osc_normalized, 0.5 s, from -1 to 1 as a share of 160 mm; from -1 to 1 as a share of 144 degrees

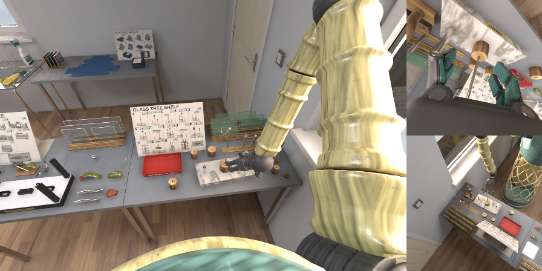R 569 -395 160, 60 -2 -80, -7 100 -8, 79. Base. Head -23 45. Camera 126 -33 893, 65 -27 -71, -38 -92 0

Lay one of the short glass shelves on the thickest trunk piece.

[0.052, -0.231, 0.341, -0.047, 0.082, 0.103, -0.16, 0.000, 0.000, 0.000, 0.000, 0.000]
